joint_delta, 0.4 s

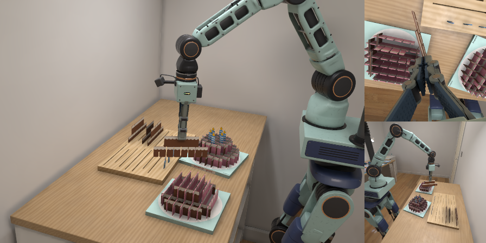R joints -30 31 0 95 0 53 8, 481 254 197, 1 -1 -100, 38 -92 1, 1. Torso joints 432. Base. Camera 212 1281 669, 24 -90 -37, -96 -28 6

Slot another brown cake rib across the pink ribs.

R384513475482520504756499 B500500500
